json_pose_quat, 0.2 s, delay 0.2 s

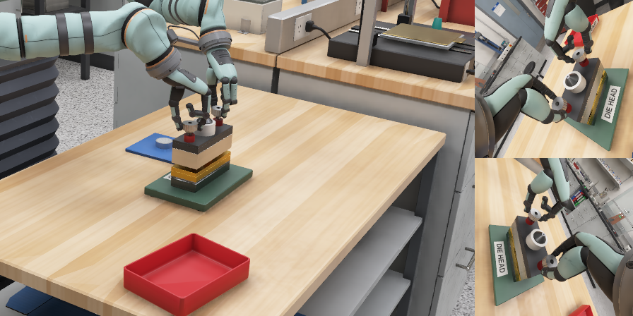R 609 -76 144, 0 0 -100, 80 60 0, 12, tips 13 22 105, 12 57 106, 6 36 62. L 612 35 144, 0 0 -100, -86 50 0, 13, tips 12 -20 105, 13 -55 106, 6 -36 62. Base. Camera 1242 -1230 619, -39 84 -38, 89 45 8
{"right": {"position": [0.609, -0.076, 0.144], "rotation": [0.001, -0.447, -0.894, -0.001], "gripper": 0.012, "thumb": [0.013, 0.022, 0.105], "index": [0.012, 0.057, 0.106], "middle": [0.006, 0.036, 0.062]}, "left": {"position": [0.612, 0.035, 0.144], "rotation": [0.001, 0.499, -0.867, 0.000], "gripper": 0.013, "thumb": [0.012, -0.020, 0.105], "index": [0.013, -0.055, 0.106], "middle": [0.006, -0.036, 0.062]}, "base": [0.000, 0.000, 0.000]}

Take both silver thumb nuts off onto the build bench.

{"right": {"position": [0.609, -0.077, 0.158], "rotation": [0.001, -0.448, -0.894, -0.002], "gripper": 0.000, "thumb": [0.013, 0.035, 0.102], "index": [0.015, 0.041, 0.101], "middle": [0.006, 0.036, 0.058]}, "left": {"position": [0.612, 0.035, 0.158], "gripper": 0.000, "thumb": [0.014, -0.033, 0.101], "index": [0.015, -0.041, 0.101], "middle": [0.006, -0.036, 0.057]}}
